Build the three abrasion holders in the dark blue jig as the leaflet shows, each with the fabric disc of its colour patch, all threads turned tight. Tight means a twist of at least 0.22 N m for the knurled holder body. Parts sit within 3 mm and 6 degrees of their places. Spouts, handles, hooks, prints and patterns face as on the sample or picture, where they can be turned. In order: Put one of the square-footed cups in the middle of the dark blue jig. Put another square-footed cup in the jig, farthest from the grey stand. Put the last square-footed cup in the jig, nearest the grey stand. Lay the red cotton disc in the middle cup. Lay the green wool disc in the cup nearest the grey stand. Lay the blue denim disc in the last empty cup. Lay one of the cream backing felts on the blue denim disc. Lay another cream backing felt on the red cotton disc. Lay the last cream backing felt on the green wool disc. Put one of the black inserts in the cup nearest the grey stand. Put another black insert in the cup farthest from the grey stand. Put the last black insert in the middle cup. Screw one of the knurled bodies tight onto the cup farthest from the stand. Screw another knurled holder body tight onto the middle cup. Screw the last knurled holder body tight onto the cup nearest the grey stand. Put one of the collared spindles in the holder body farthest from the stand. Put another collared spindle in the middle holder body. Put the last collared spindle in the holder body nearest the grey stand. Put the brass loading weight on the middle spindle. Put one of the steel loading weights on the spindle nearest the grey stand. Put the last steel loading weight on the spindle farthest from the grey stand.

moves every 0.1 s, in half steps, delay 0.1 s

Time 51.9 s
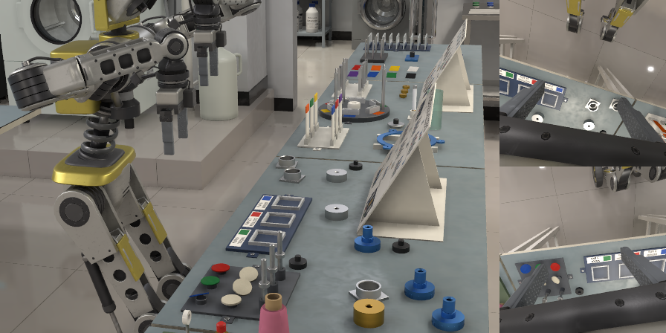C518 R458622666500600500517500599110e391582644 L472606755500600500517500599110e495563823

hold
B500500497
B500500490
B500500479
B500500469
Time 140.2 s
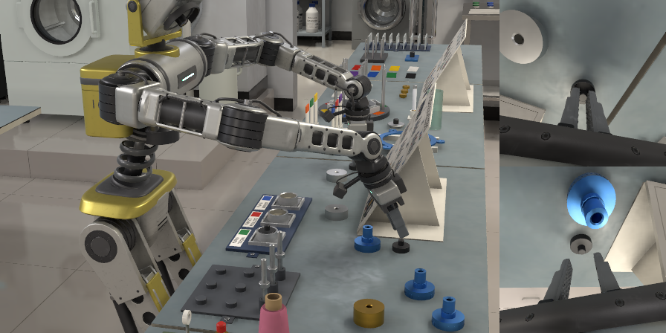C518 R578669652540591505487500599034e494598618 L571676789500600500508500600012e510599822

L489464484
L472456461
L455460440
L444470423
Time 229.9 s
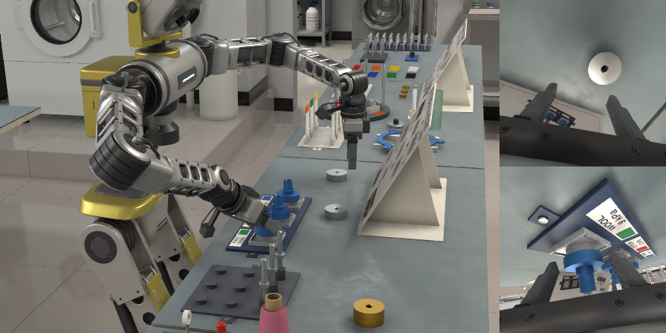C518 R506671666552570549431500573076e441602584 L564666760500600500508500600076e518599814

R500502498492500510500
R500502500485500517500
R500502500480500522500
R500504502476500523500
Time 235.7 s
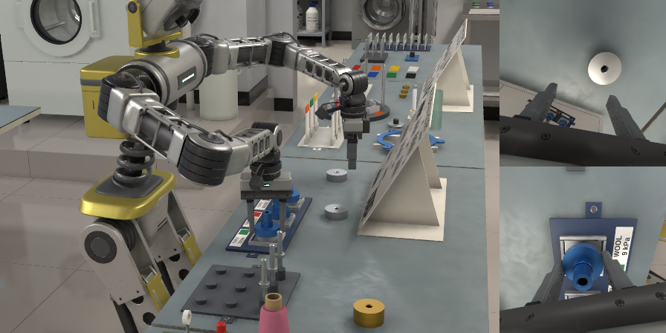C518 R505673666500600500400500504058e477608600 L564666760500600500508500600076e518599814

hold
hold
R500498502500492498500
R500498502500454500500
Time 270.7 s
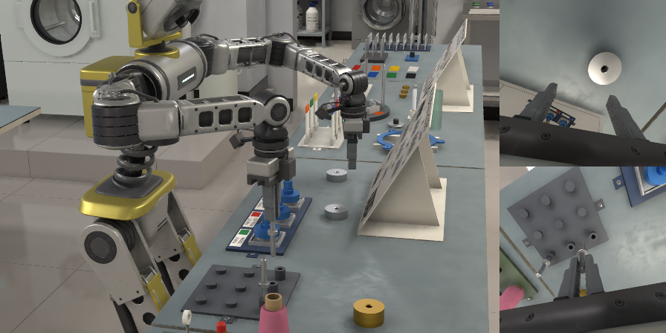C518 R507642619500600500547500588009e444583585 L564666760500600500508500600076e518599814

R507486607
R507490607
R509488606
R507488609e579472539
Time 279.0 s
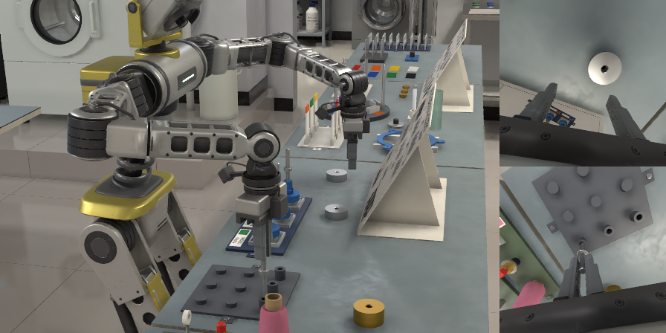C518 R502649590500600500548500588009e430589583 L564666760500600500508500600076e518599814

R505452578
R505466599
R505476605e535478503
R505484607e542474504
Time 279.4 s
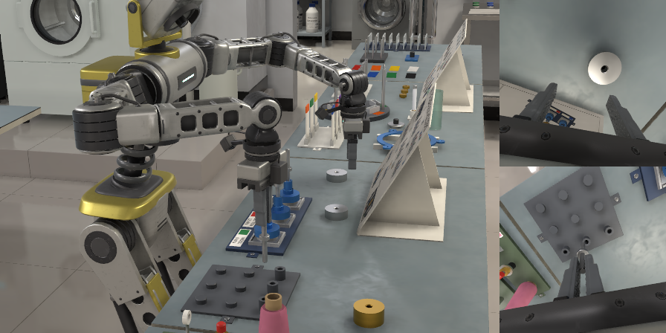C518 R503641609500600500548500588009e435585584 L564666760500600500508500600076e518599814

R505486607
R505488609
R505488609
R505488607
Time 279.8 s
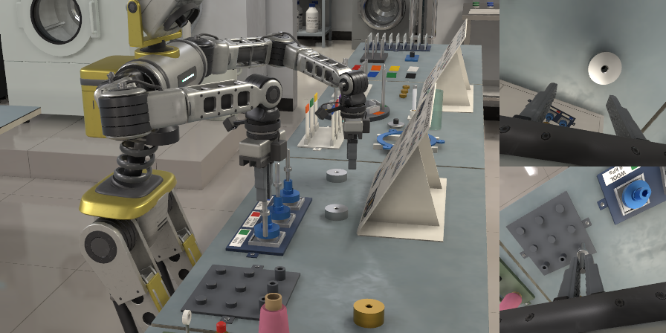C518 R504638633500600500548500588009e449580586 L564666760500600500508500600076e518599814

R505488607e580466533
R505488607e582462541
R505490605
R504500591
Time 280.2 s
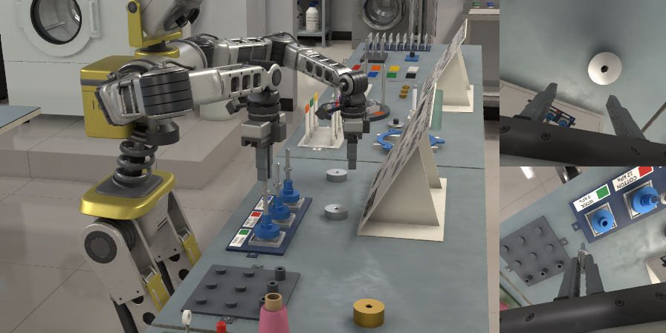C518 R505636656500600500548500588009e466573595 L564666760500600500508500600076e518599814

R504512571
R502522540
R501524516
R501516504
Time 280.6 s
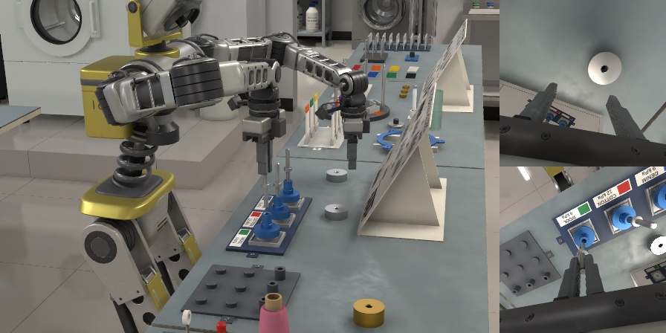C518 R505640666500600500548500588009e475573601 L564666760500600500508500600076e518599814

R500506500
hold
hold
R500506500
R502514502
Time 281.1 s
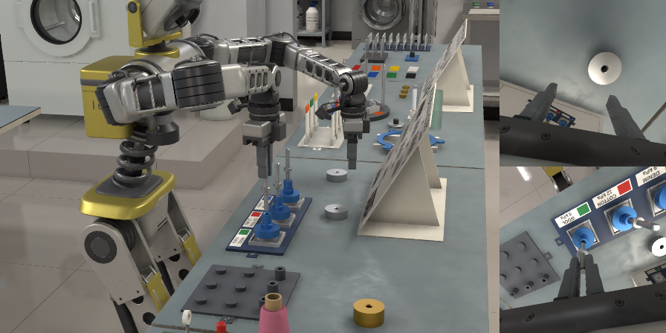C518 R505640666500600501548500588009e476574601 L564666760500600500508500600076e518599814

R502522502
R500526502
R500528500e507508505
R500526500e504506501
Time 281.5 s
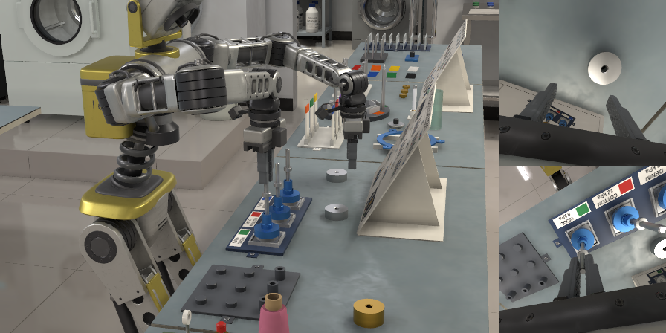C518 R505645666500600500548500588009e477576601 L564666760500600500508500600076e518599814

R500514500
hold
hold
R500504500500500502540
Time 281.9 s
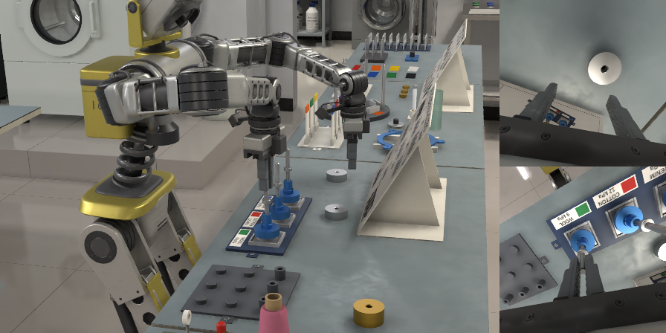C518 R505648666500600500548500588009e477577601 L564666760500600500508500600076e518599814

R500504500500500502540
R500502500500500500540
R498498500500500500527
hold
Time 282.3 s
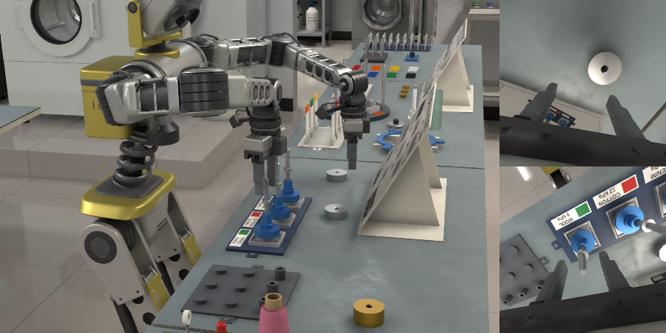C518 R505648666500600500548500588067e478577602 L564666760500600500508500600076e518599814

hold
R502492500
R502476500
R503462495
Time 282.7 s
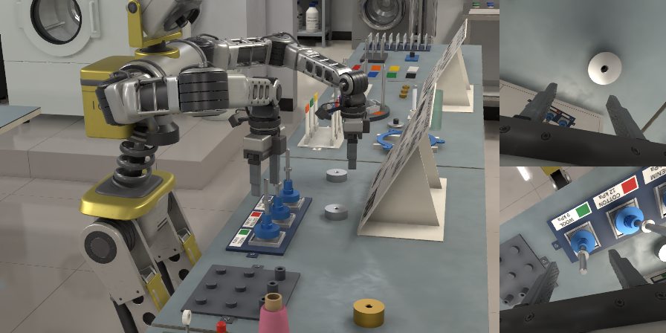C518 R505647666499600500548500588076e477576601 L564666760500600500508500600076e518599814

R505456487500500498500
R516464466
R529484439498502498500
R541504418498504498500
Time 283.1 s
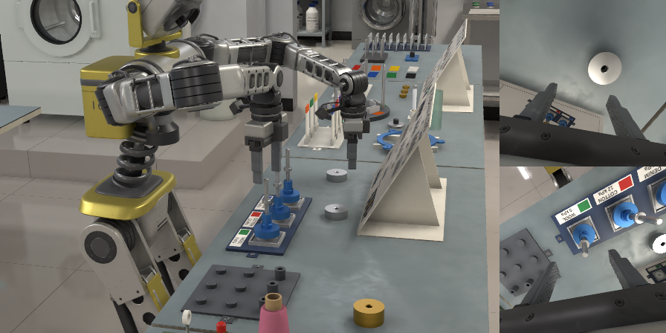C518 R509639659501600500549500587076e472574598 L564666760500600500508500600076e518599814

R547516407497502496500e460516471
R548520403497502496500e462516475
R548520403497504495500e469518480
R548520403e476518484
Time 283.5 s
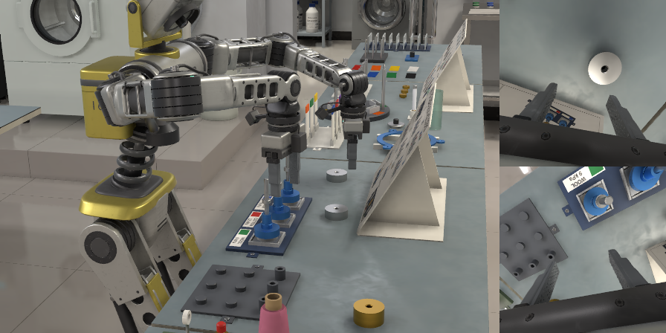C518 R518642641503600499550500586076e464578592 L564666760500600500508500600076e518599814

R548520403497504496500
R548522403497504495500
R548520403497504495500
R548520403497502496500
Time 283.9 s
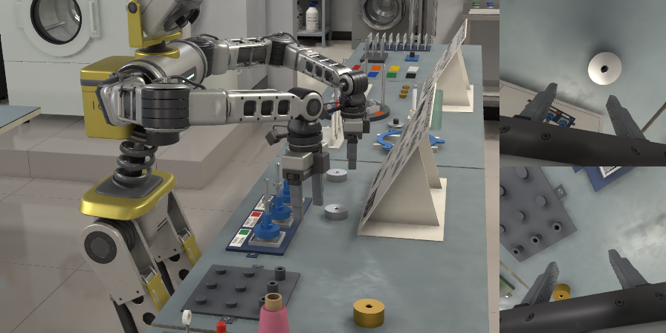C518 R528647620506600497553500585076e461582590 L564666760500600500508500600076e518599814

R548520405495502495500
R548524405495504495500
R548526405497504495500
R547532407
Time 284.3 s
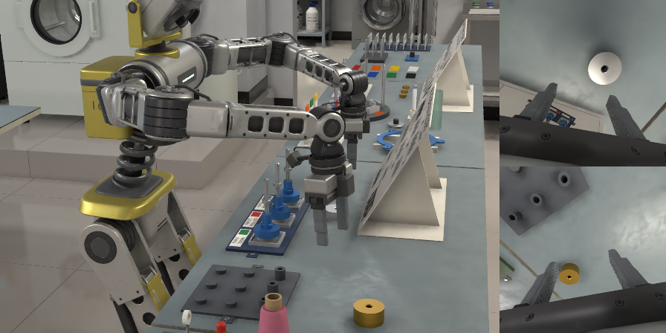C518 R538652599508600494555500584076e464586591 L564666760500600500508500600076e518599814

R546540411497502496500
R542550422497504496500
R533558440497504495500
R523554463
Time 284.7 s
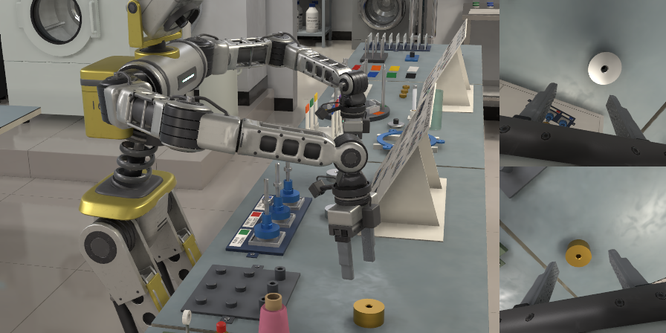C518 R547661581510599493557500582076e473593595 L564666760500600500508500600076e518599814

R513542483
R505526497
hold
hold
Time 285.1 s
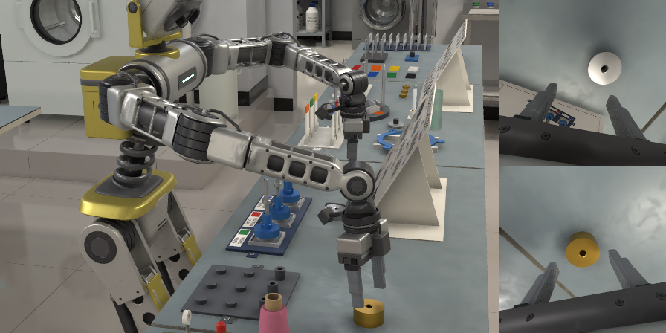C518 R549669577511599492557500582076e475597597 L564666760500600500508500600076e518599814

hold
R500500500
R500508500
R500520500
R500532500
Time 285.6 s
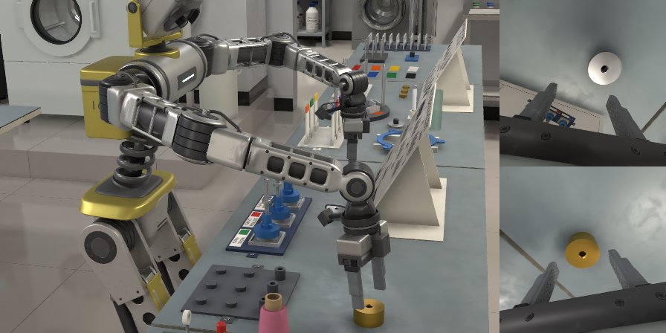C518 R549670577511599492557500582076e475598598 L564666760500600500508500600076e518599814

R500540500
R500542500
R500532500
R500518500
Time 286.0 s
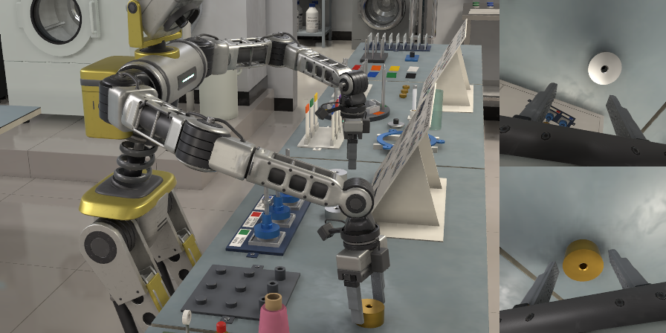C518 R549678577511599492557500582076e477602599 L564666760500600500508500600076e518599814

hold
hold
hold
R500500500500500500468
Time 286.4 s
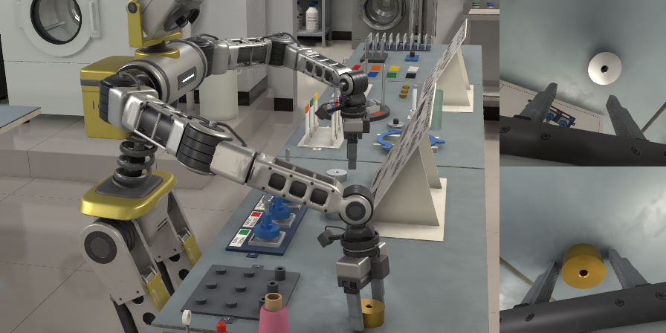C518 R549680577511599492557500582076e477603599 L564666760500600500508500600076e518599814

hold
hold
hold
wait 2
R500490500e502484500
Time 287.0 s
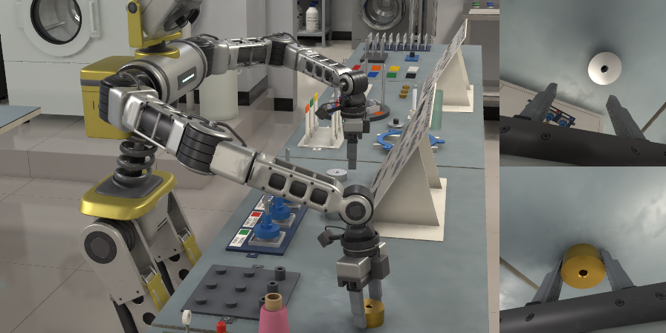C518 R549680578511599492557500582056e477603599 L564666760500600500508500600076e518599814

R500474502e495480495
R499446515e483464485
R489422537e468450474
R480414561
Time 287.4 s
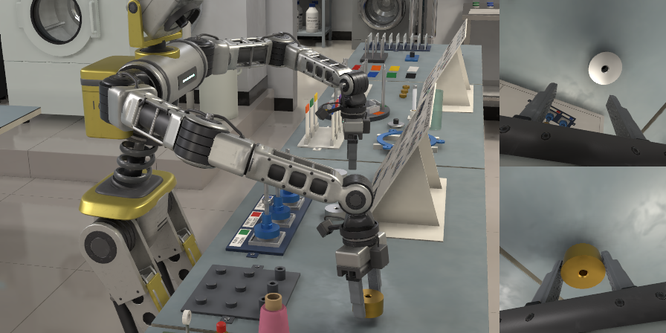C518 R548671581511599492557500582056e474595596 L564666760500600500508500600076e518599814

R473424581
R472438593
R471448600
R468454604
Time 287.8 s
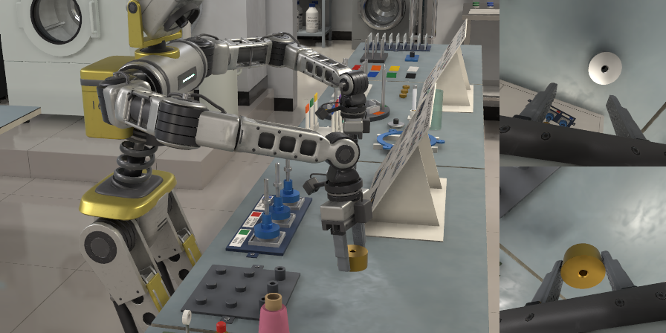C518 R541656602512599492557500582056e467587592 L564666760500600500508500600076e518599814

R468460604
R468464606
R469468608e512476510
R467468609e519476515
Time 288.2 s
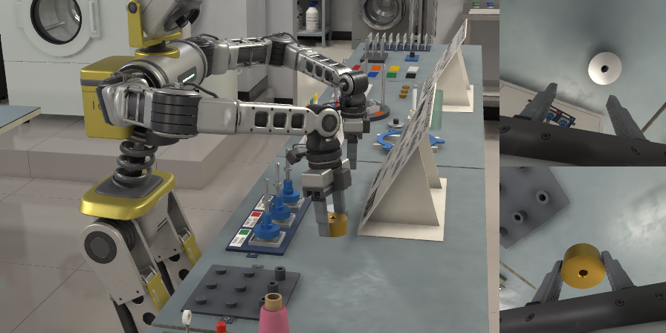C518 R535650622512599492557500582056e466582593 L564666760500600500508500600076e518599814

R467470609e526478519
R467472609e531476524
R467470609e539474533
R466470607e542476537
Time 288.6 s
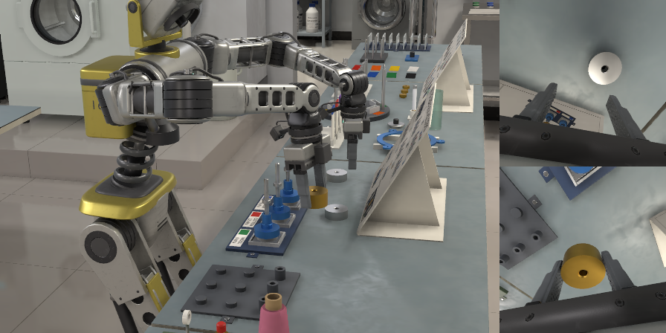C518 R528645645511599492557500582056e473577598 L564666760500600500508500600076e518599814

R468470606e545474542
R468472606e549472551
R466472607e551474559
R466470605e550474567
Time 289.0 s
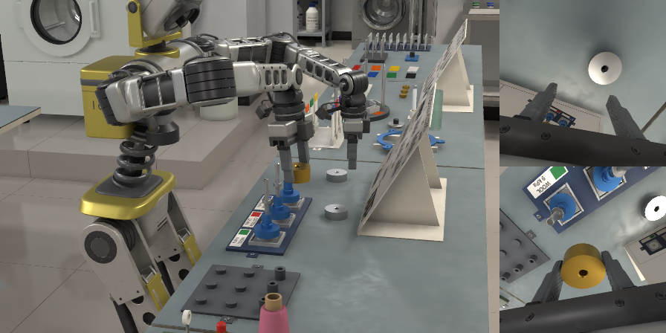C518 R521639668512599492557500582056e483572609 L564666760500600500508500600076e518599814

R466472605e547472572
R471480598e543476573
R474492585e536484568
R481506559
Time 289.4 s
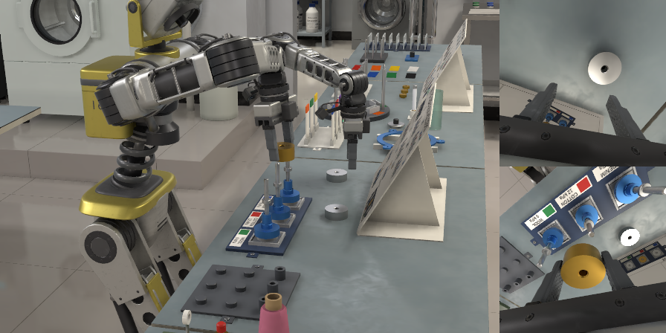C518 R514635689511599492557500582056e492567624 L564666760500600500508500600076e518599814

R490518531
R498518509
hold
R500498500
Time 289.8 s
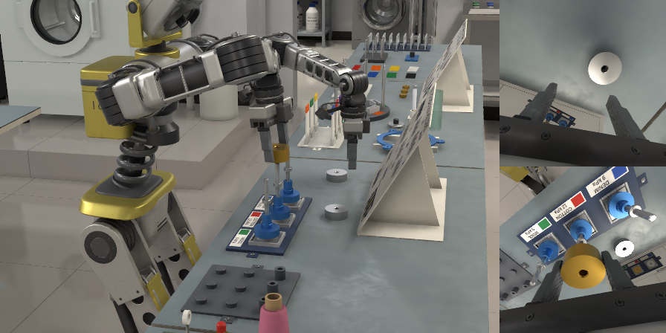C518 R513639692511599493557500582056e495568627 L564666760500600500508500600076e518599814

hold
hold
R500504500
R500512500
R498516500
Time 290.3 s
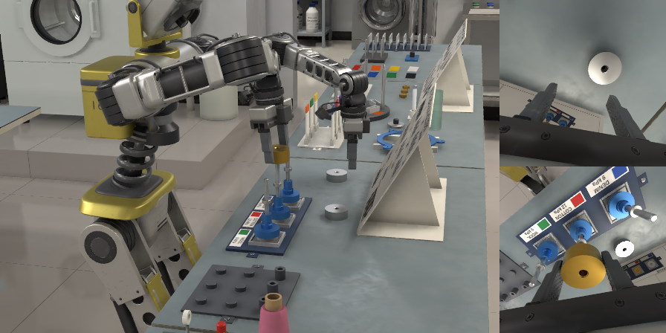C518 R513641693511599493557500582056e495569627 L564666760500600500508500600076e518599814

R498518500
R500524500
R500530500
R500532500
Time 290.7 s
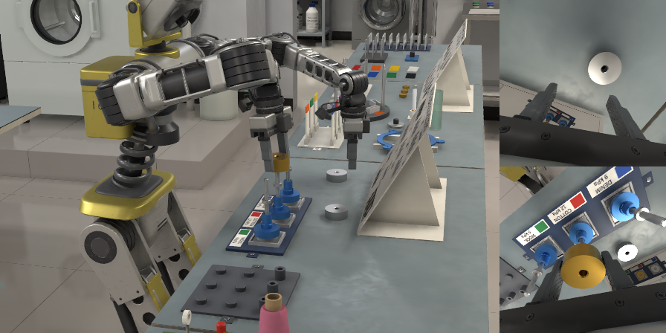C518 R513646693511599493557500582056e497572628 L564666760500600500508500600076e518599814

R500532500
R500526500
R498518500
R500508500
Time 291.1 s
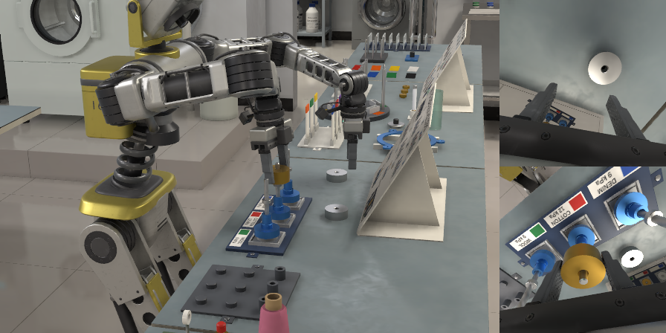C518 R513653693511599493557500582056e498576629 L564666760500600500508500600076e518599814

hold
hold
hold
R500502500500500500540
R500502500500500500540
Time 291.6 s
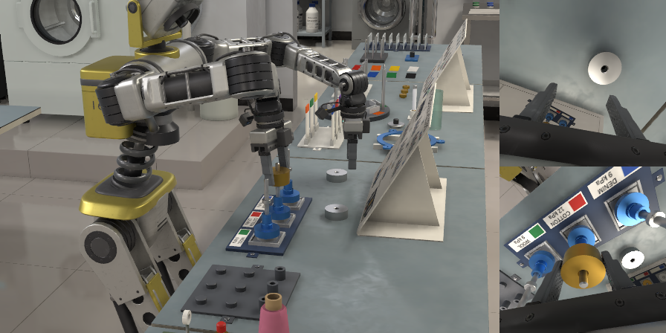C518 R513653693511599493557500582056e498576629 L564666760500600500508500600076e518599814

R498502500500500500540
R498500500500500500515
hold
R500500500
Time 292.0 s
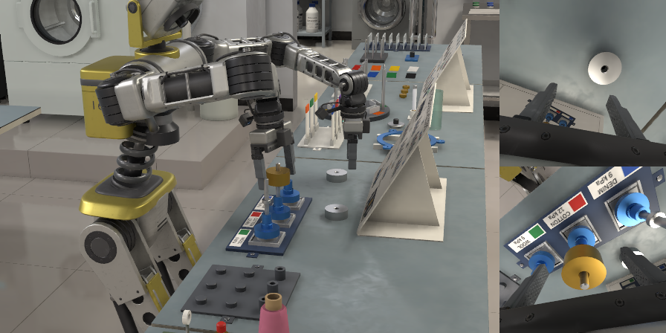C518 R513653693511599493557500582110e498576629 L564666760500600500508500600076e518599814

R500490500 L499494494
R500474500 L495482485
R499454496 L488478460
R498440490500498500500 L479484427
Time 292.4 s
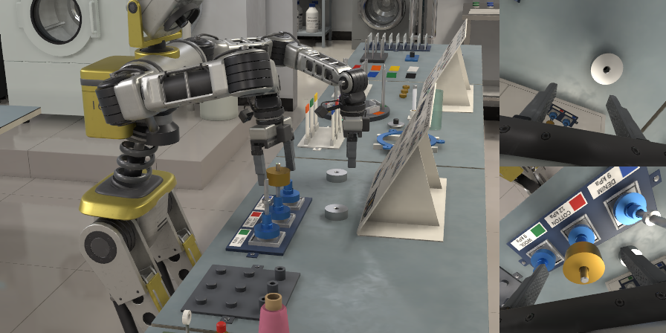C518 R513648692511599493557499582110e497573628 L563663756500600500508500600076e520599813

R492442469500498502500 L475494403
R481454436501498504500e453472436 L471500394
R472468410503498504500 L468504392
R467482396503496504500 L468506390e541502420
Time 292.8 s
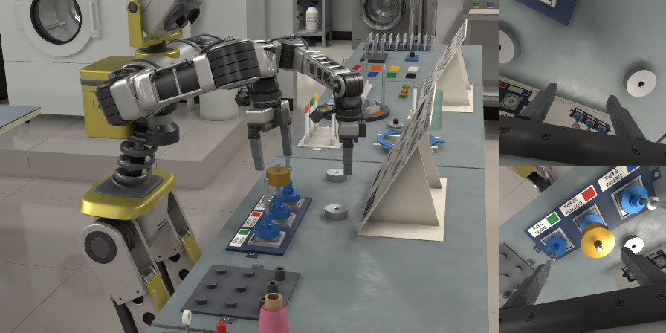C518 R509638680510599494555500583110e487568615 L557663734500600501508499600076e529600800

R464490393501496506500 L470506390
R464494393501496506500 L470506392
R466494393501496506500 L472514400
R466494391503496505500e384528429 L474524411
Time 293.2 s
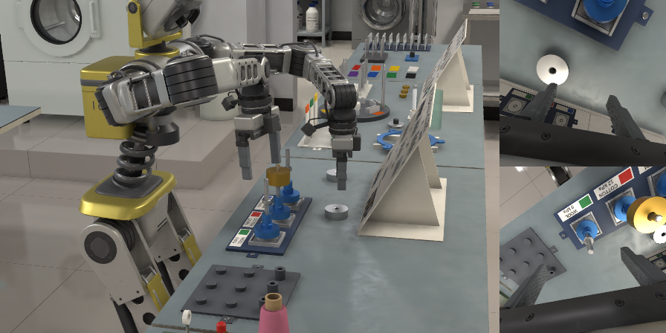C518 R502636657506600496553500585110e466573595 L551665711500600501508499600076e536602781

R466494391e378530443 L481530436
R464494393501496504500e381536456 L491530465
R466492393501496506500e388542469 L498524488
R468492390501496506500e392540481
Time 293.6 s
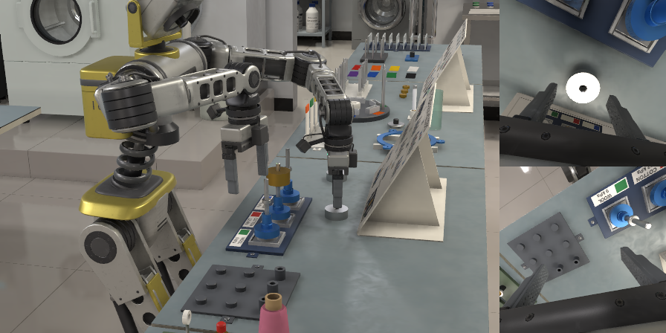C518 R494634634503600499550500587110e441581585 L548671702500600501508499600076e537605772

R469498396501498506500
R471506406501498504500
R477512427501498504500
R487518456 L500500500
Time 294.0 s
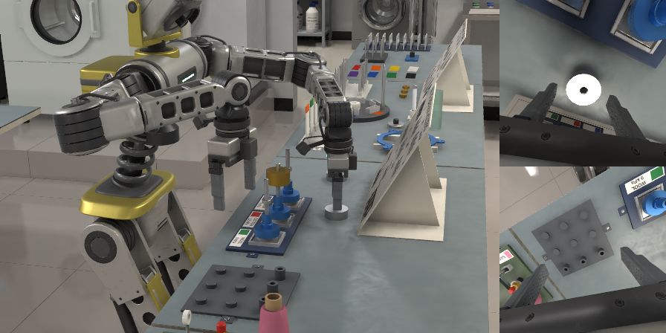C518 R488635614501600501548499588110e423589584 L548671702500600500508500600076e537605772

R496518478
hold
hold
hold
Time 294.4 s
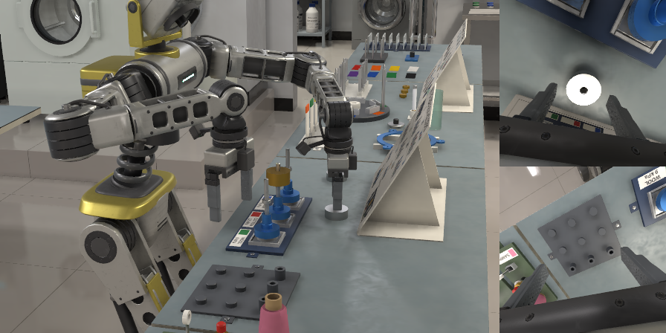C518 R488638612500600500548500588110e421590584 L548671702500600500508500600076e537605772

R500500500 L500518502
L500536502
L500542500
L500534500
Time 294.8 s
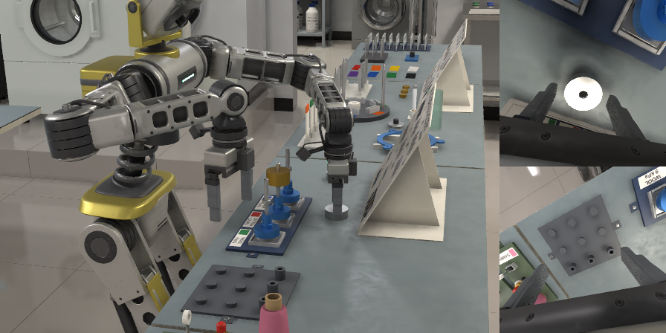C518 R488638612500600500548500588110e421590584 L548677702500600500508500600076e536608772

L500518500
hold
L500500500
hold
L500500500500500500468
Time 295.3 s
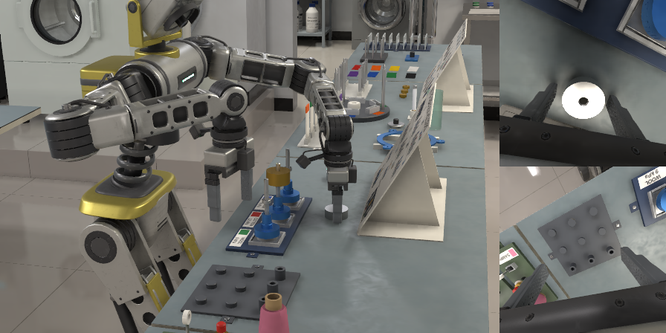C518 R488638612500600500548500588110e421590584 L548679702500600500508500600076e536609772

hold
hold
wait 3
L500496500
L500484500
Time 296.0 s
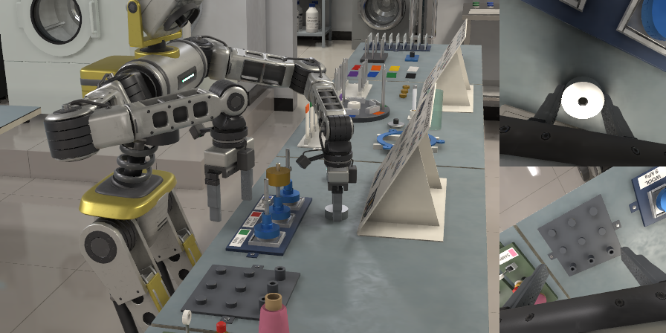C518 R488638612500600500548500588110e421590584 L548679703500600500508500600054e536609772

L498462498
L492434491
L480410484
L468402472
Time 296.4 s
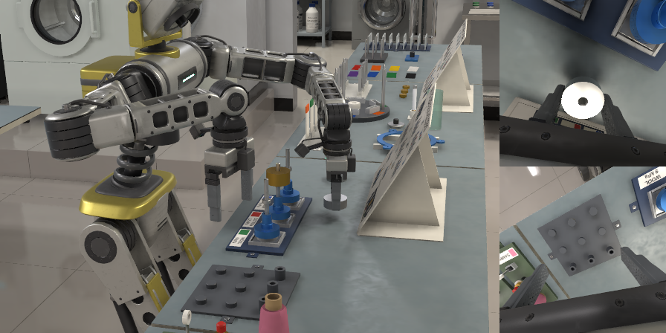C518 R488638612500600500548500588110e422590584 L546667701500600500508500600054e537603772

L453408460
L444418452
L438426447
L433434442
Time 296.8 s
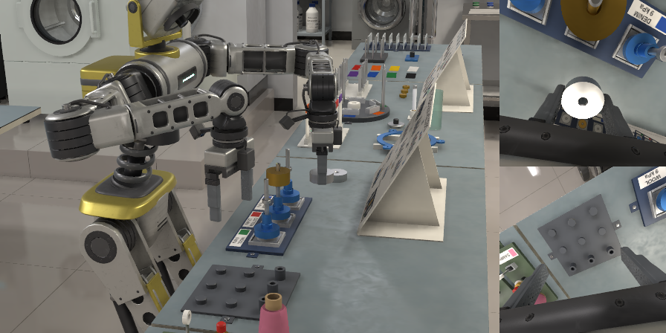C518 R488638612500600500548500588110e422590584 L535649691500600501508499600054e538595763

L429440439
L427446439
L426450437
L426456435
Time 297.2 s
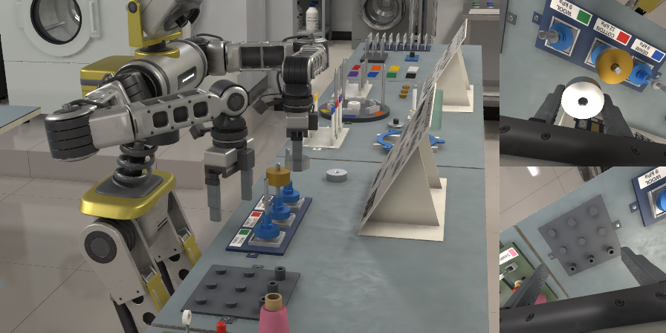C518 R488638612500600500548500588110e422590584 L520638678500600501508499600054e536589748

L429468439
L441490449
L456512462
L476524480
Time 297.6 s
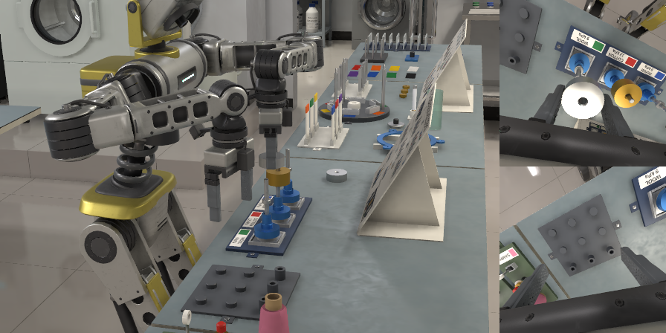C518 R488638612500600500548500588110e422590584 L507635667500600501508499600054e531587734

L493526493
L500516500
hold
hold
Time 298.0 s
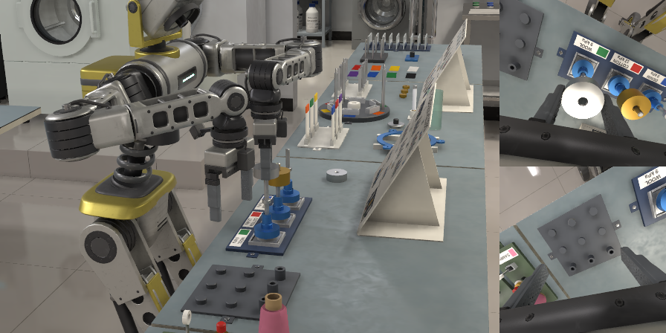C518 R488638612500600500548500588110e422590584 L506639666500600500508500600054e531589733

L500504502
L498512502
L498518502
L500520500
L500526500
